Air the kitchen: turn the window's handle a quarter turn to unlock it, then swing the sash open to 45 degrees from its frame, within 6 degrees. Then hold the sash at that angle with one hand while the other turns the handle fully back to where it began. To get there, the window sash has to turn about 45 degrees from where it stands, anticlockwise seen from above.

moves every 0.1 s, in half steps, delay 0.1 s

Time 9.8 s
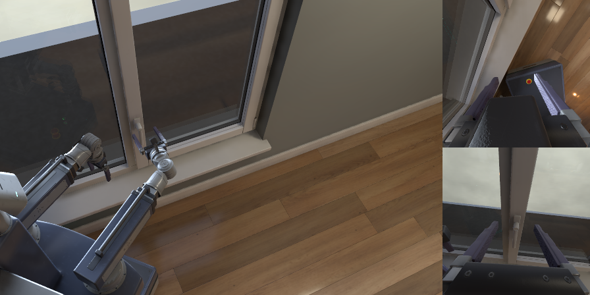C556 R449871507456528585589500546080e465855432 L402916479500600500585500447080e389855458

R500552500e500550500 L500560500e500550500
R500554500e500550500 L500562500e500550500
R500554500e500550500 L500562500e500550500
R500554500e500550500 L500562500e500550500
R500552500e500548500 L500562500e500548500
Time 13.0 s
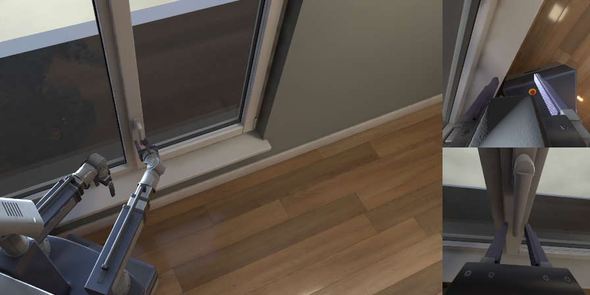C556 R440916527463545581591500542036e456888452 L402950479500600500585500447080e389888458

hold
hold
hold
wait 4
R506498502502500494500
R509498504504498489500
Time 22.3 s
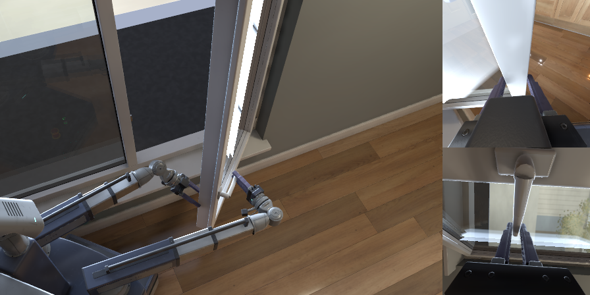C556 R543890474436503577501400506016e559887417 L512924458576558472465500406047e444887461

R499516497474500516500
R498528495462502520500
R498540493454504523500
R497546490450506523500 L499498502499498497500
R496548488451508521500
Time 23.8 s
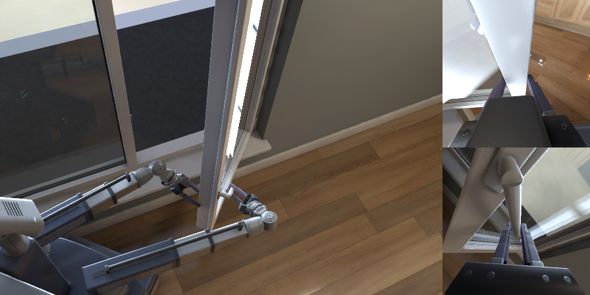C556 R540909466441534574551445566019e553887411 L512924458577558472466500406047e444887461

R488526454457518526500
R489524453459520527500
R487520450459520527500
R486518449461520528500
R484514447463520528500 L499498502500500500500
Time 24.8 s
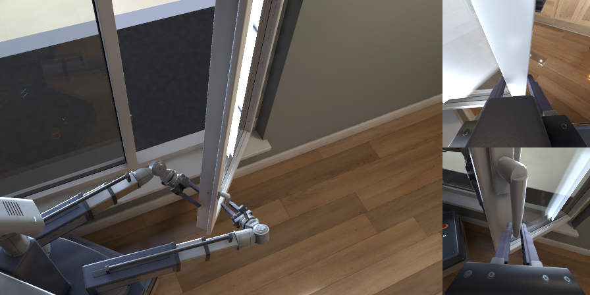C556 R535915452447544573581500559017e544887399 L512924457577558472466500406047e444887460

R489496468486504514500
R490496470489502511500
R491496475490500509500
hold
hold
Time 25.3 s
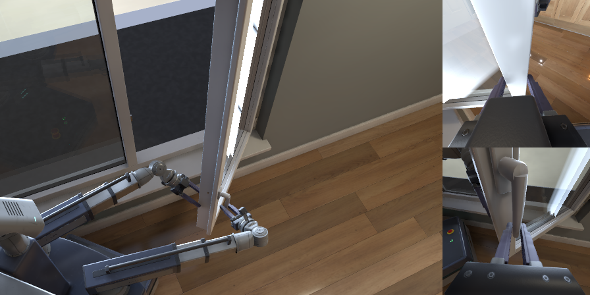C556 R535915450448544573583506556017e543887397 L512924457577558472466500406047e444887460

hold
R496494488499492497500
R497502497504488491519 L499498502500500500525
R498502499504490491500
R498502499
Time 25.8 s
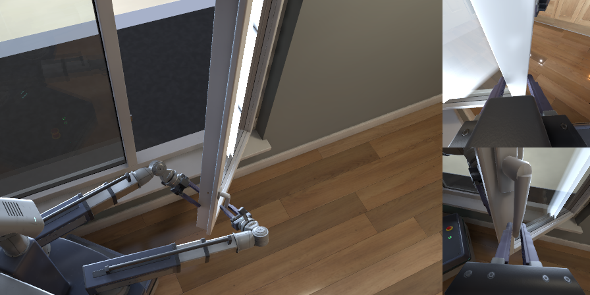C556 R535916450446545571580501560020e544887398 L512924457577558472466500406047e444887460

hold
hold
L498500499
hold
hold
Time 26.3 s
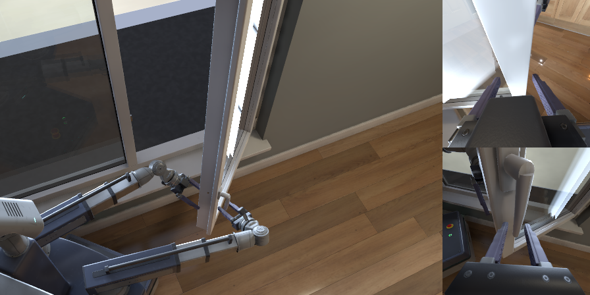C556 R535916450446546571580501560036e544887398 L512924458577558472466500406072e444887461

R501498498 L496498500
R507498488 L485500505500500500500
R518498475502500501513 L470504512501500503504
R534498453 L447510520502500505500
R546498438500504500540 L432512525502500507507
R553498431500514500540 L423512528503500508500
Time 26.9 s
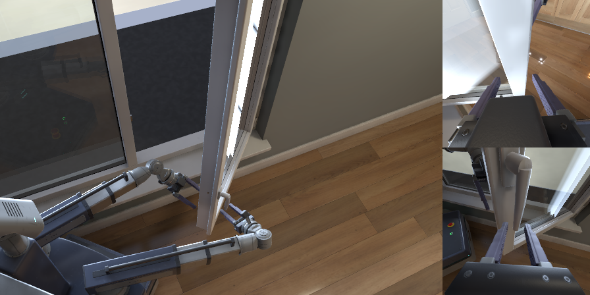C556 R539916444446545571580501560036e550887392 L505925460575560472466500406072e437887463

R553498437500522500540 L425512526503500508506
R544498449500520500533 L437510523
R530498462500512500500 L455508517502500505500
R516498481 L477504510
hold
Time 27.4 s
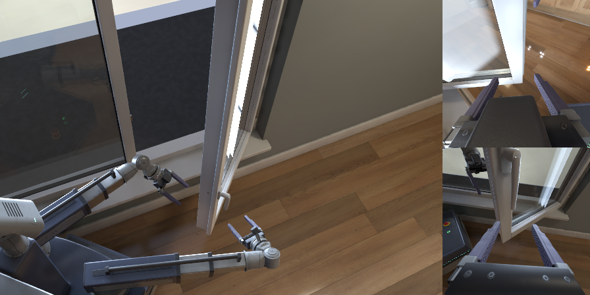C556 R550916430456545578587501549080e553887379 L490928465572564474466500406080e427887465

hold
hold
hold
hold
R497498501 L497498501
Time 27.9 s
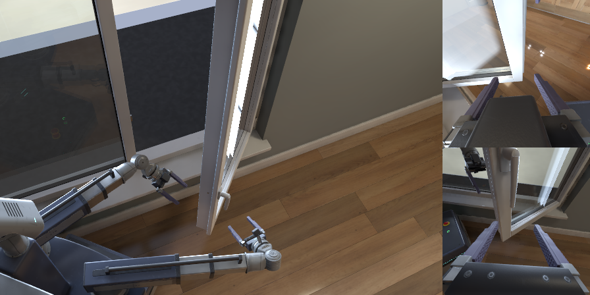C556 R551916430456545577587501549080e553887379 L490928466572564474466500406080e427887465

hold
R497498501
hold
hold
hold
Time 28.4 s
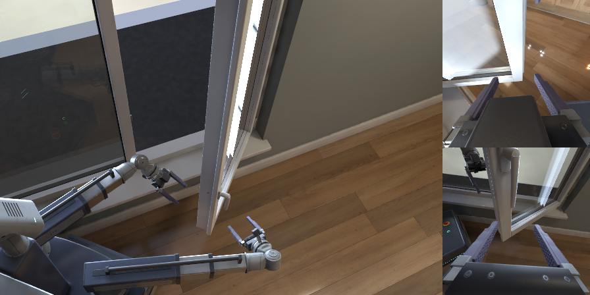C556 R550916430456545577587501549080e553887379 L490928466572564474466500406080e427887465

done
